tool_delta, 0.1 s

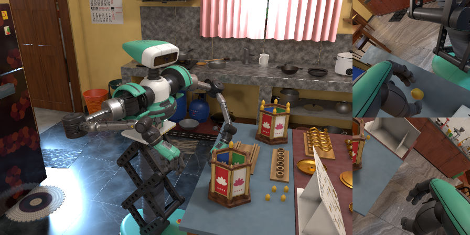R -30 700 1069, 0 100 0, 95 0 -30, 34, tips 15 22 124, 24 71 125, 6 71 125, -10 40 66, -21 39 60. L 210 995 1585, -1 100 1, 75 0 66, 40, tips 15 -19 124, 23 -74 126, 6 -74 125, -10 -40 66, -21 -39 59. Base. Camera 1031, -1 40 92, 100 2 0

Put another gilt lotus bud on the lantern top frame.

R500500500500500500501t500500500i500500500r500500500l501500499 L500500513500500500501t500500500r500500499l500500500 B500500500
